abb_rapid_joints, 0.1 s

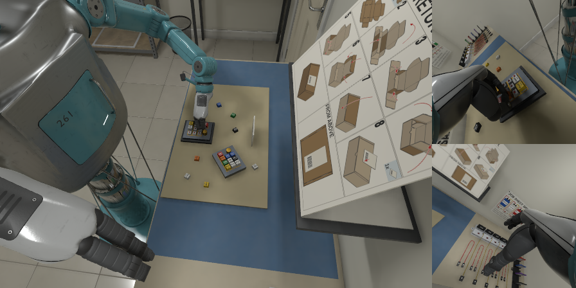R joints 126 54 -80 97 -92 97 -137, 472 -287 529, 0 0 -100, 100 0 0, 96, tips 15 -12 123, 21 106 124, 4 106 125. L joints 14 57 -33 107 83 -58 -54, 353 255 38, 0 0 -100, -25 97 0, 0, tips 18 -39 105, 19 -54 106, 7 -43 74. Torso joints 406. Base. Camera 628 -308 818, -20 52 -83, 95 32 -3
T_ROB_R: MoveAbsJ [125.6,54.2,-79.8,97.2,-92.0,96.6,-137.4], vmax, fine, tool0;
T_ROB_R: g_MoveTo 96.0;
T_ROB_R: Set_thumb [15.0,-12.0,123.1];
T_ROB_R: Set_index [21.2,105.6,124.3];
T_ROB_R: Set_middle [4.0,106.3,125.3];
T_ROB_L: MoveAbsJ [14.2,57.2,-33.3,106.6,82.9,-57.6,-54.3], vmax, fine, tool0;
T_ROB_L: g_MoveTo 0.0;
T_ROB_L: Set_thumb [18.0,-38.7,105.3];
T_ROB_L: Set_index [19.2,-54.1,106.5];
T_ROB_L: Set_middle [6.6,-43.1,74.2];
Set_torso [405.6];
Set_base [0.0,0.0,0.0];

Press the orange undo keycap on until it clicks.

T_ROB_R: MoveAbsJ [125.5,54.0,-79.9,96.9,-92.1,96.5,-137.5], vmax, fine, tool0;
T_ROB_L: MoveAbsJ [14.1,56.2,-33.9,104.9,82.5,-57.2,-55.5], vmax, fine, tool0;
T_ROB_L: Set_thumb [17.6,-37.3,106.4];
T_ROB_L: Set_index [18.7,-56.6,108.2];
T_ROB_L: Set_middle [6.6,-43.2,74.7];
